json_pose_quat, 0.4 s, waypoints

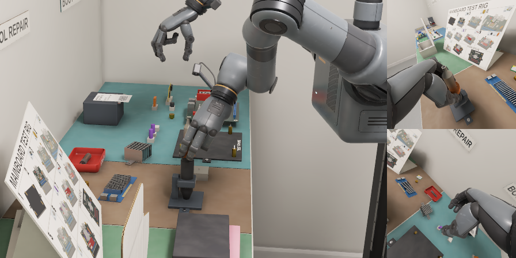R 485 -264 281, -1 0 -100, 100 5 -1, 48, tips 17 15 124, 26 79 124, 6 79 124, -13 40 66. L 468 69 136, 36 -12 -93, -30 -95 1, 30, tips 16 -22 124, 26 -69 125, 6 -69 124, -14 -42 56. Base. Camera 601 1472 696, -9 -94 -34, -100 9 3
{"right": {"position": [0.485, -0.264, 0.281], "rotation": [0.003, -0.689, -0.725, 0.004], "gripper": 0.048, "thumb": [0.017, 0.015, 0.124], "index": [0.026, 0.079, 0.124], "middle": [0.006, 0.079, 0.124], "ring": [-0.013, 0.040, 0.066]}, "left": {"position": [0.468, 0.069, 0.136], "rotation": [0.033, 0.970, -0.148, 0.189], "gripper": 0.030, "thumb": [0.016, -0.022, 0.124], "index": [0.026, -0.069, 0.125], "middle": [0.006, -0.069, 0.124], "ring": [-0.014, -0.042, 0.056]}, "base": [0.000, 0.000, 0.000]}

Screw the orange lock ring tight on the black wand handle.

{"right": {"position": [0.485, -0.265, 0.282], "gripper": 0.047, "index": [0.026, 0.079, 0.125]}, "left": {"position": [0.468, 0.068, 0.136], "rotation": [0.026, 0.975, -0.112, 0.190], "gripper": 0.037, "thumb": [0.016, -0.017, 0.124], "index": [0.026, -0.074, 0.125], "middle": [0.006, -0.073, 0.124], "ring": [-0.013, -0.042, 0.057]}}
